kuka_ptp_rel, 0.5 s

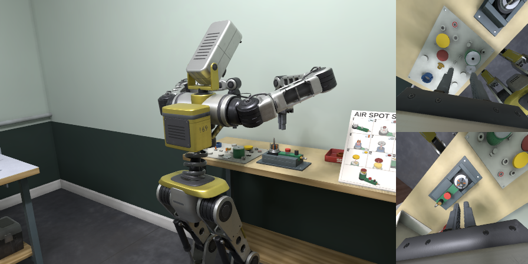R joints 115 39 -108 107 108 -83 91, 418 -146 164, 0 0 -100, 45 89 0, 10. L joints 98 34 -86 114 99 -94 18, 371 91 158, 0 -1 -100, -89 -46 0, 40. Torso joints 406. Base. Camera -975 -908 536, 71 67 -23, 67 -74 -6

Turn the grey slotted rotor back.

R: PTP_REL {A1 -4.65, A2 -1.98, A3 -4.20, A4 2.50, A5 -5.62, A6 7.05, A7 3.96}
R: GRIP(9.9)
L: PTP_REL {A1 0.01, A2 1.37, A3 0.15, A4 0.73, A5 0.09, A6 -0.15, A7 -0.62}
SET_torso({t1 -1.0})
